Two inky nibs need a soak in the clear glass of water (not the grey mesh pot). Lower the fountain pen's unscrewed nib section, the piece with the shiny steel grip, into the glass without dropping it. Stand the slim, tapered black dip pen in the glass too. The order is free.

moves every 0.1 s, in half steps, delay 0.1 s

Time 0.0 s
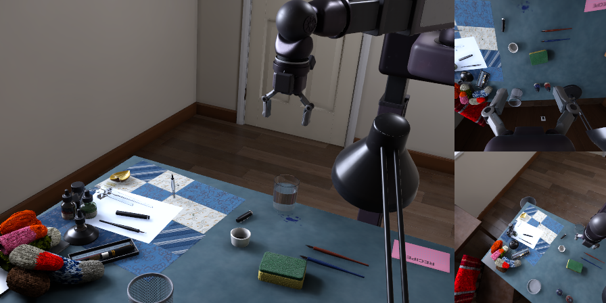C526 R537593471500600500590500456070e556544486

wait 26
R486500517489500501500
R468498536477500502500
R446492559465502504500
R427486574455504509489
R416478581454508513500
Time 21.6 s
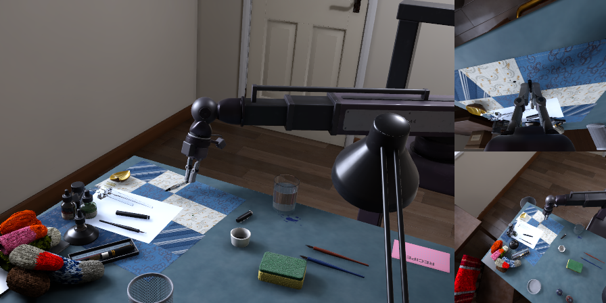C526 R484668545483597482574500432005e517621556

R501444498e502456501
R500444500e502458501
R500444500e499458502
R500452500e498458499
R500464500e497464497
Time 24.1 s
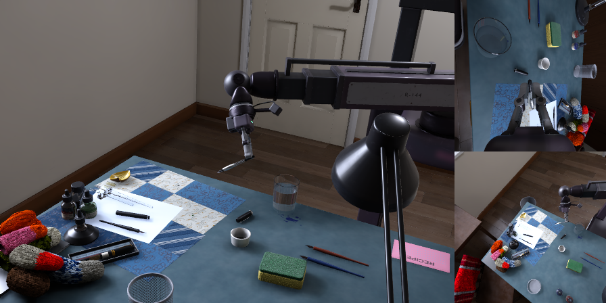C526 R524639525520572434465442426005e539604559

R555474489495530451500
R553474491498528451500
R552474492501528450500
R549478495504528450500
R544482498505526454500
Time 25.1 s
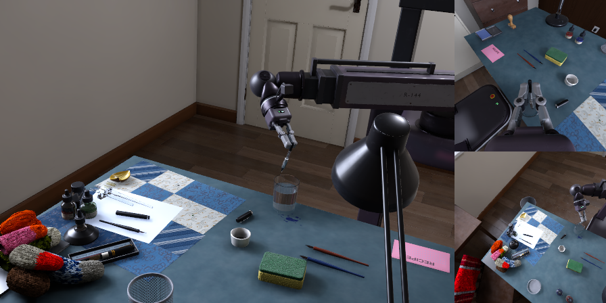C526 R548629523535551421409499459005e556604562

hold
R498500499
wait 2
R500504500
R500516500e500514500
R500532500e500530500
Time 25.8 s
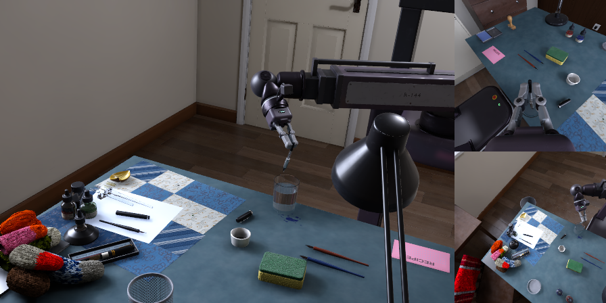C526 R548629523535551421408500460005e556604562

R500546500e501540498
R500554500e503544497
R500554500e503544497
R500552500e501544498
R500552500e501542498
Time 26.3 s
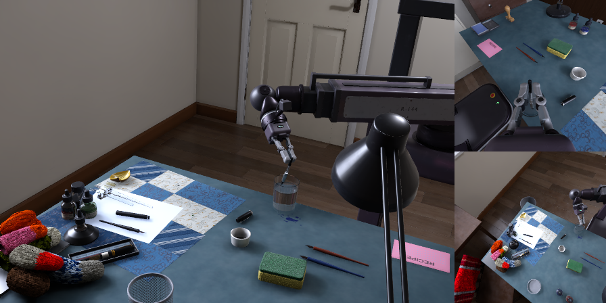C526 R548641523534553422408500460005e556615562

R500550500e501542498
R500540500e499542502
R500524500e499530502
hold
hold
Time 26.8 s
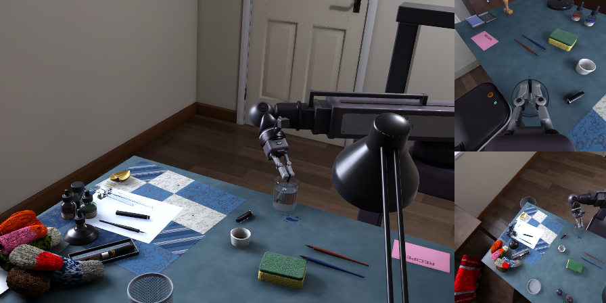C526 R548651523535551421408500460005e556626562

hold
hold
R500500500500500500512
hold
hold
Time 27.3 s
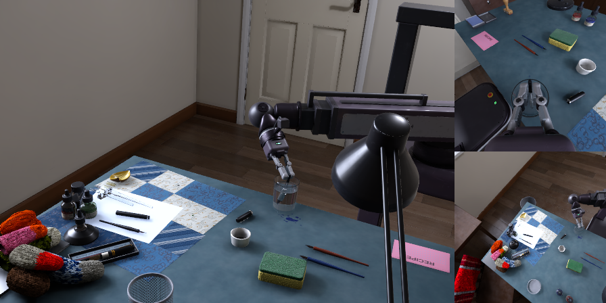C526 R548651523535551421408500460006e556626562

hold
hold
hold
R488488495491500498500
R473474492483500496500
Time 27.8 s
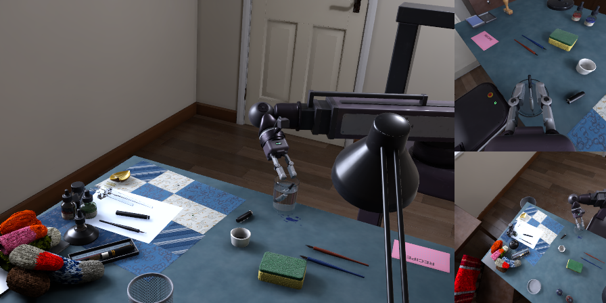C526 R548651523535551421408500460018e556626562

R438474486483498496500
R408478478484496500500
R389490472490494505500
R387500471496492507500
R390506471501490508500
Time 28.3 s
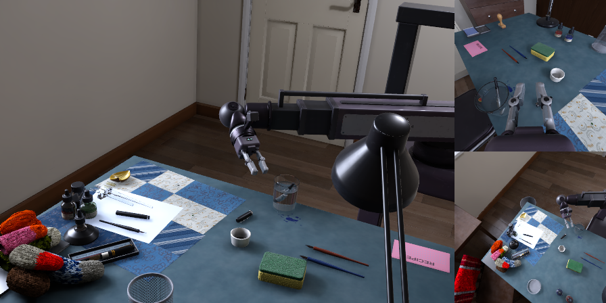C526 R529646518537540417410495457018e536626560

R389512472504488511500
R389516472506484511500
R392520472511482509503
R395528472515480510500
R396536473519476514500
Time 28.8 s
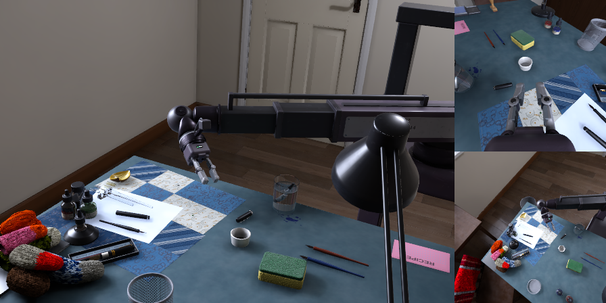C526 R496650509546549426418490443020e501626550

R397546472527474518500
R400550471531474522500
R399548470530472523500
R397544472529470525500
R393538470526468522500
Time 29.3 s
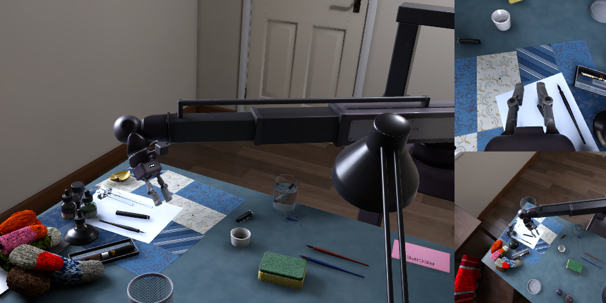C526 R467662501550574454438494422021e470626531

R395530472523466520500
R408526475520470520500
R428524479516474522500
R459518486511484520500
R484514494508494518500
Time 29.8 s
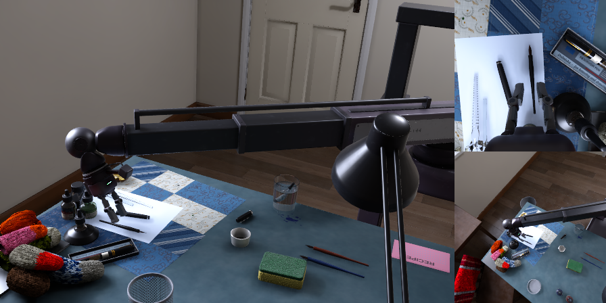C526 R443670494542589483462500407021e447626511

R498506499505500512500
hold
R500500500
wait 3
R499502502500500503500
R497506503503498508500
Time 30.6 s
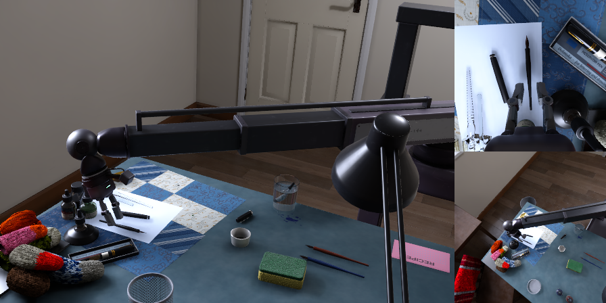C526 R442671494536592486463500407021e448626508

R496510505507498514495
R495512503508500518500
R496508502507500517500
R499504502504500511500
R502502501503500508500
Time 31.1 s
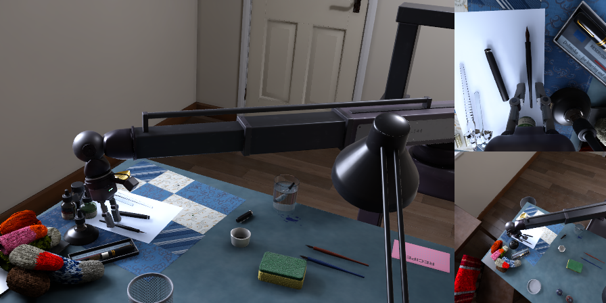C526 R441673495524597491464500407016e453626507

R500502500503500508500
R501504498502500510500
R501504498504500511500
R500500500500500500500
hold
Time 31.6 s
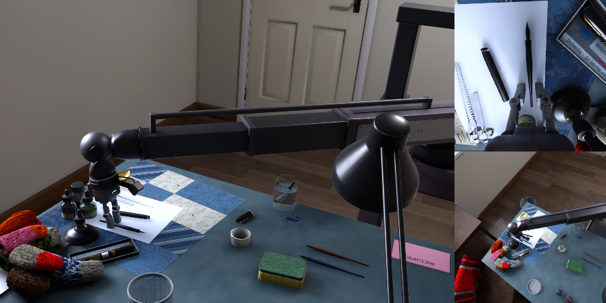C526 R441674495515599494464500407016e457626505

hold
hold
hold
hold
R500500500500500497500
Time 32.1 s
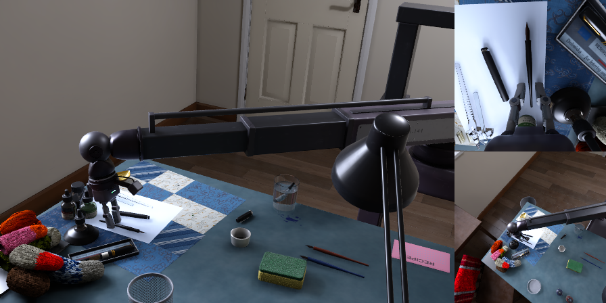C526 R441674495517598493464500407016e456626506

R500500500498500496492
R500500500498500499492
R500500500500500500492
R498500499500500500495
hold
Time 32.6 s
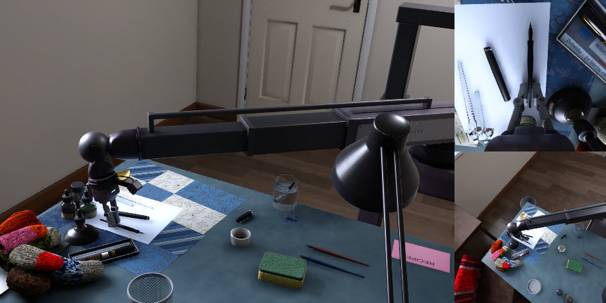C526 R441674495519598493464500407006e455626506

hold
hold
hold
hold
hold
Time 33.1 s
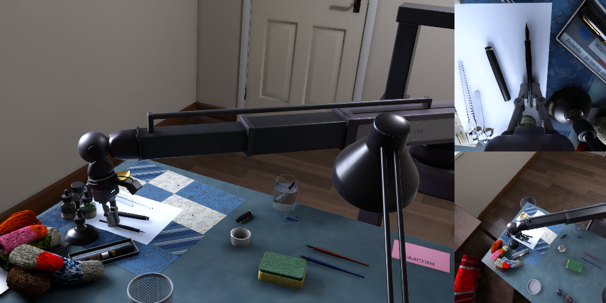C526 R441674495519598493464500407005e455626506

hold
hold
hold
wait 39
R500494500
R500482500e500482500
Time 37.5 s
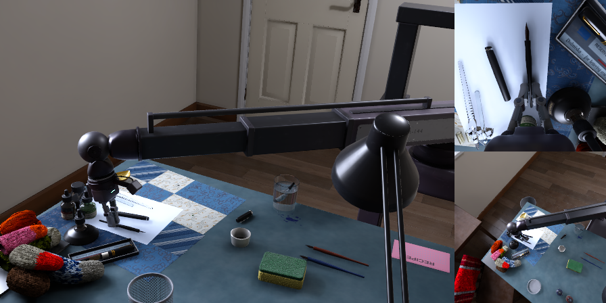C526 R441674495519598493464500407005e455626506

R500466500e500468500
R500454500e499458502
R500446500e496456502
R500442500e496456502
R500444500e497456500
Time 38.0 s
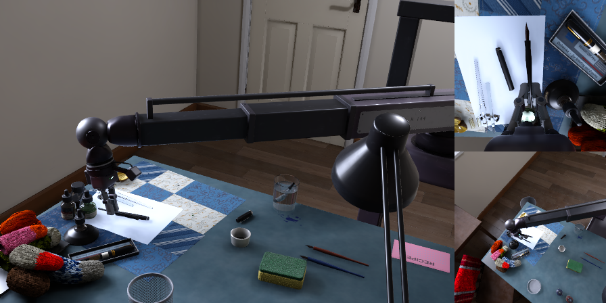C526 R441664495519598492464500407005e455617506

R500448500e500458500
R500460500e503460500
R500478500
hold
hold
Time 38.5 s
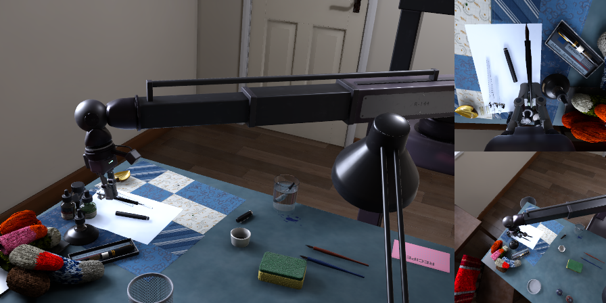C526 R441655495519598493464500407005e455607506

hold
hold
R517502514510504501500
R535502530521506503500
R559500548536510507500
R578494563546516511500
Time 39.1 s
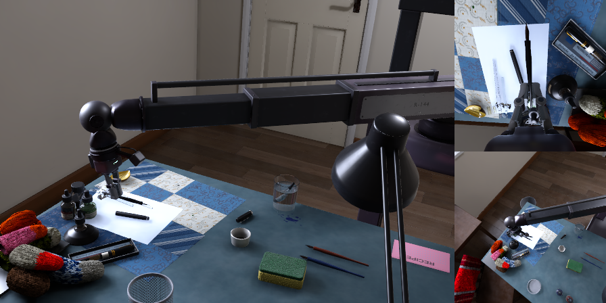C526 R445655498518598500462507408005e459607506

R591488569551518515500
R597480569552520519500
R598472564553520522500
R600466558548518524500
R603462550544518525500
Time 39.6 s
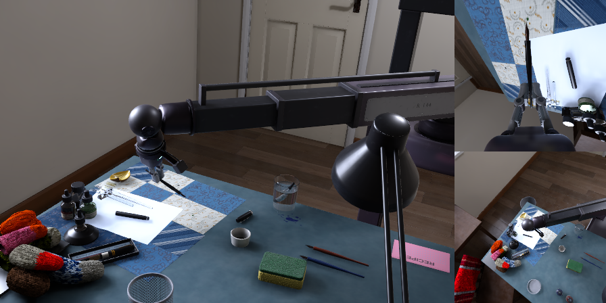C526 R466652514508592538445536424005e489607504

R604458543542516528500
R606456534537514530500
R608456528533514532500
R608458522529512533500
R610462514526508534500
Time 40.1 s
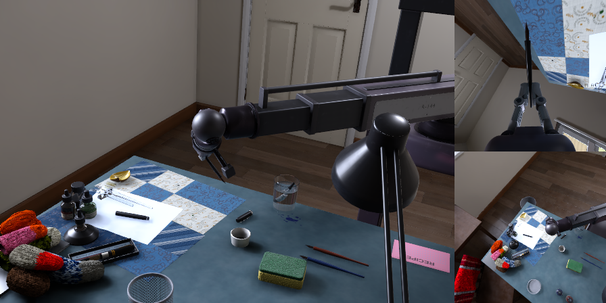C526 R498640527492569572422542453005e523607503

R613464508521506534500
R612468502518506534500
R613472495512502535500
R611478491506498532500
R604482487501498530500
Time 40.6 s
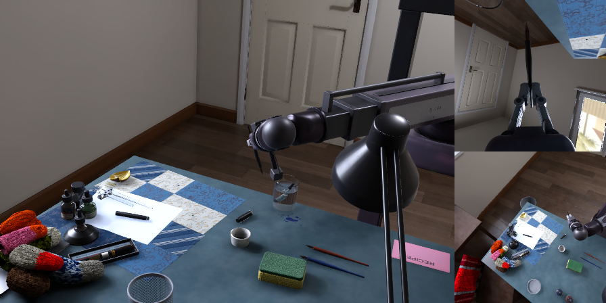C526 R526632529479550584410524463005e561607502

R590490485497496524500
R566496486496496517500
R545500488496498510500
R519500493499498504500
hold
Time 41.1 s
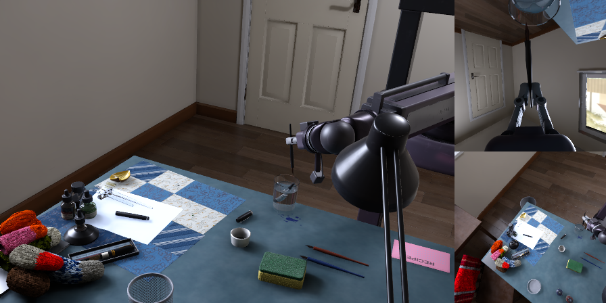C526 R551628526464544582408501460005e587607502

R500502500
R500502500
hold
R498510499e498510499
R498524499e498524499
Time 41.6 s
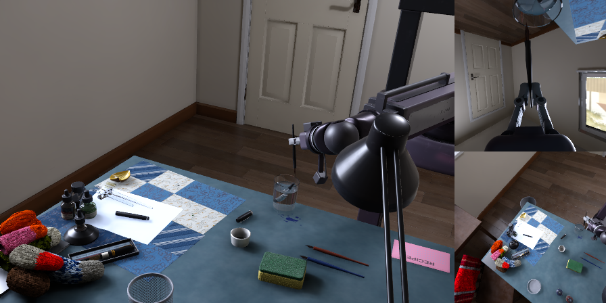C526 R551628526464544582409500459005e588607502

R500538500e499536502
R500550500e499542502
R500558500e499544504
R500554500e499544502
R500552500e499542502
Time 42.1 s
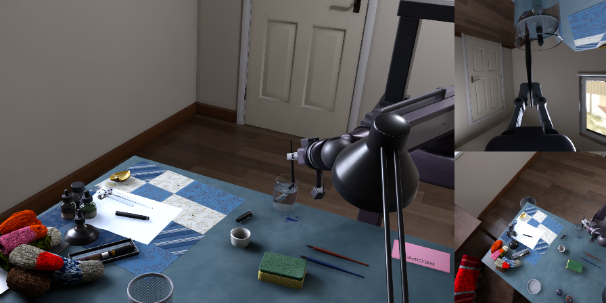C526 R551640526464545582409501459005e587617502

R500550500e500542500
R500548500e500542500
R500540500e500542497
R500526500e500532497
hold
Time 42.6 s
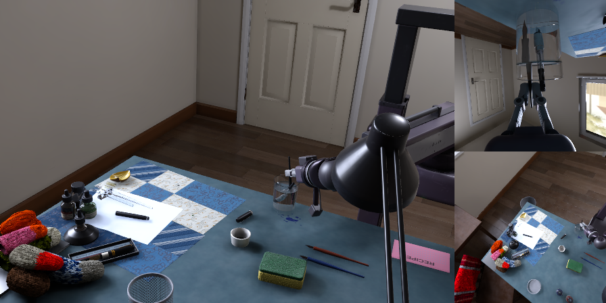C526 R551652526464544582409501459005e587630502

hold
hold
hold
R500502500500500500512
hold
hold
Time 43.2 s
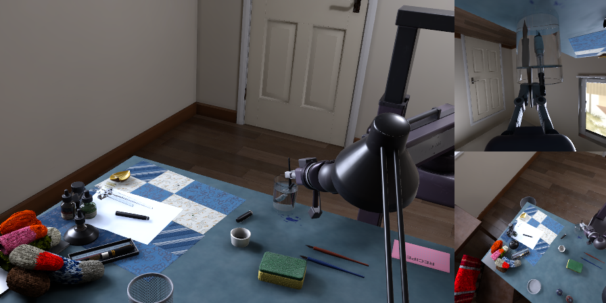C526 R551652526464544582409501459006e587631502

hold
R500498500
R500492500503500503500
R500484497507500504503
R501472496516500506500
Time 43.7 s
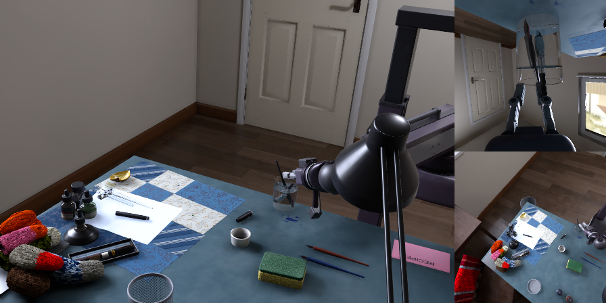C526 R551652526463542583409500459018e588631502

R502460494523502510511
R505456488526502512500
R507454482526500512525
R512458474523500510500
R517466462518500507525
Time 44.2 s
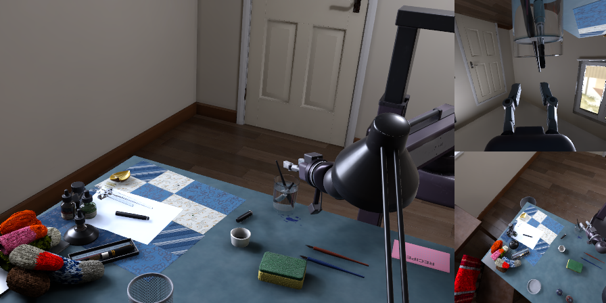C526 R552642523461522589408500460035e589631497

R514478462510500504500
R511490472504500501500
R506496487
R503500497502500501500
R500500500
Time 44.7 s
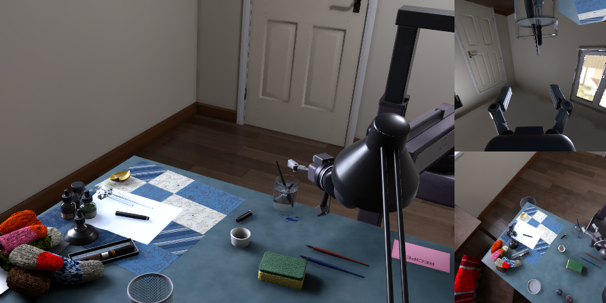C526 R556637515460513591408501460060e592631489

hold
hold
hold
hold
hold
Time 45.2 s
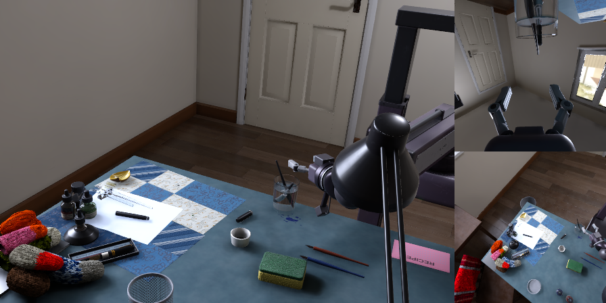C526 R556637515460512591408500460060e592631489

hold
hold
hold
hold
hold
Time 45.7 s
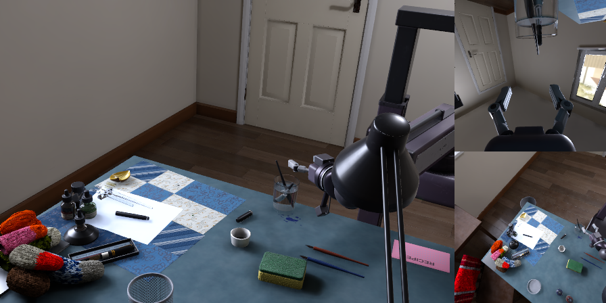C526 R556637515460512591408500460060e592631489

done
